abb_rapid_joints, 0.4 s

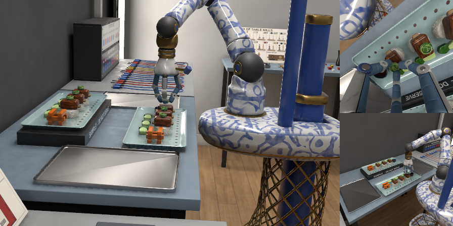R joints -124 -41 -84 130 -46 65 38, 355 103 86, -2 0 -100, 89 45 -1, 18, tips 0 -20 146, 11 7 145, -15 9 147. Torso joints 499. Base. Camera 281 1666 450, 4 -97 -26, -100 -5 5
MoveAbsJ [-123.6,-41.3,-84.2,129.9,-45.7,64.8,38.4], vmax, fine, tool0;
g_MoveTo 18.2;
Set_thumb [0.0,-20.1,146.3];
Set_index [11.4,6.7,144.8];
Set_middle [-15.3,9.3,146.6];
Set_torso [498.7];
Set_base [0.0,0.0,0.0];

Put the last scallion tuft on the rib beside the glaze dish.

MoveAbsJ [-124.3,-41.3,-85.4,130.4,-46.4,63.8,38.7], vmax, fine, tool0;
g_MoveTo 3.2;
Set_thumb [0.0,-13.4,143.7];
Set_index [9.4,4.7,143.8];
Set_middle [-9.6,2.0,143.4];
